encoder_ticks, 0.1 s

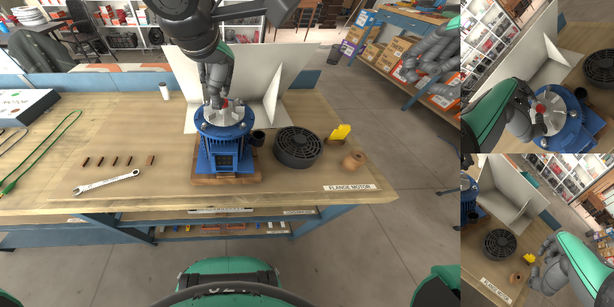R joints 120 96 -72 128 97 -87 25, 381 -330 276, 1 0 -100, 99 17 1, 12, tips 17 28 106, 17 66 108, 6 43 74, -10 40 66, -21 39 60. L joints 136 34 -104 118 86 -69 72, 447 3 216, -1 0 -100, -97 26 1, 12, tips 17 -27 106, 17 -67 108, 6 -43 74, -9 -40 65, -21 -39 58. Torso joints 226. Base. Head -2 43. Camera 144 -3 410, 62 -2 -78, -3 -100 0
3409,3136,1224,3504,3156,1054,2329,12,17,28,106,17,66,108,6,43,74,-10,40,66,-21,39,60,3597,2432,864,3389,3032,1262,2866,12,17,-27,106,17,-67,108,6,-43,74,-9,-40,65,-21,-39,58,226,0,0,2048,2026,2536

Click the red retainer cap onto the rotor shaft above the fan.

3409,3136,1224,3504,3156,1054,2329,12,17,28,106,18,66,108,6,43,74,-10,40,65,-21,39,60,3600,2431,869,3383,3039,1257,2861,12,17,-27,106,17,-66,108,6,-43,74,-10,-40,65,-21,-39,59,226,0,0,2048,2026,2536
